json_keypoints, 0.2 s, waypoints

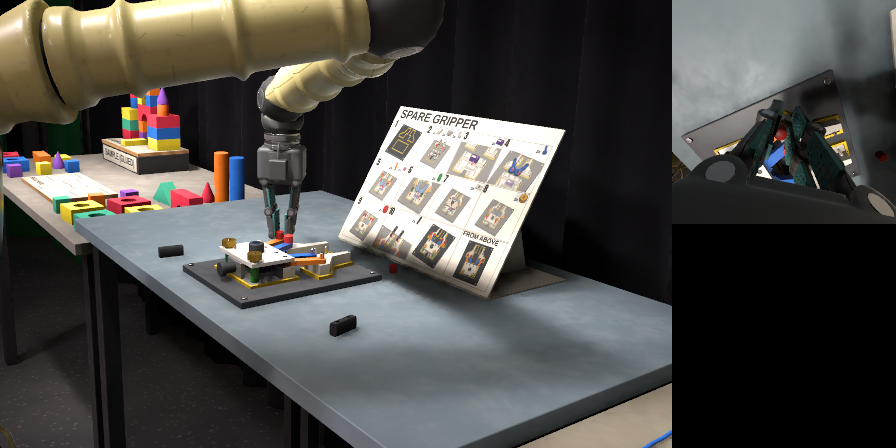R 665 -65 64, 0 0 -100, 69 -73 0, 15. Base. Camera -122 -1125 408, 63 73 -25, 76 -65 2
{"arm": {"points": [665.4, -65.0, 184.2, 653.4, -52.7, 64.1, 677.3, -78.1, 64.2]}, "base": [0.0, 0.0, 0.000]}

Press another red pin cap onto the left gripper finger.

{"arm": {"points": [664.1, -65.5, 190.8, 651.8, -51.7, 70.7, 677.9, -79.3, 70.8]}, "base": [0.1, 0.0, 0.001]}
